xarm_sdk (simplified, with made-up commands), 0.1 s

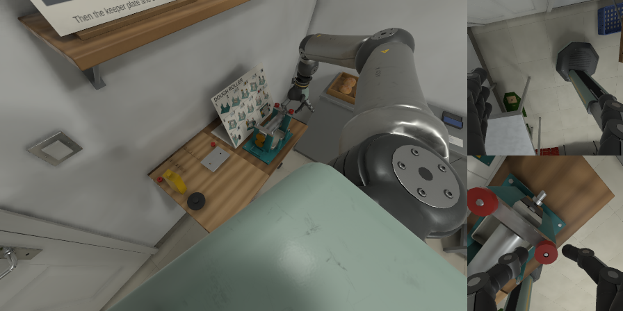R 479 -674 173, 0 0 -100, -48 -88 0, 40, tips 0 -29 145, 23 103 129, 0 28 147, -23 102 129. L 294 468 578, 0 -2 -100, 0 -100 2, 126, tips 0 76 145, 23 -74 147, 0 -74 147, -23 -74 147. Base. Head -36 56. Camera 111 -43 765, 45 -32 -83, -59 -81 0
right.set_servo_cartesian([478.5, -673.8, 173.0, 179.9, -0.2, -28.5])
right.set_gripper_position(267)
right.move_thumb(0.0, -29.4, 145.2)
right.move_index(23.0, 102.7, 129.0)
right.move_middle(0.0, 27.9, 146.6)
right.move_ring(-23.0, 102.5, 129.3)
left.set_servo_cartesian([294.0, 467.9, 577.5, 179.1, 0.2, 0.2])
left.set_gripper_position(850)
left.move_thumb(0.0, 75.7, 144.9)
left.move_index(23.0, -74.0, 146.6)
left.move_middle(0.0, -74.0, 146.6)
left.move_ring(-23.0, -74.0, 146.6)
base.move(0.0, 0.0, 0.0)
head.move(-35.8, 56.3)

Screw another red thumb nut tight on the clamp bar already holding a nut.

right.set_servo_cartesian([478.2, -673.5, 172.4, 179.9, -0.2, -28.7])
right.set_gripper_position(158)
right.move_thumb(0.0, -19.9, 145.2)
right.move_index(23.0, 103.7, 128.0)
right.move_middle(0.0, 18.4, 147.6)
right.move_ring(-23.0, 103.5, 128.4)
left.set_servo_cartesian([293.9, 467.7, 577.6, 179.0, 0.1, 0.2])
base.move(0.0, 0.1, 0.0)
head.move(-35.7, 56.2)
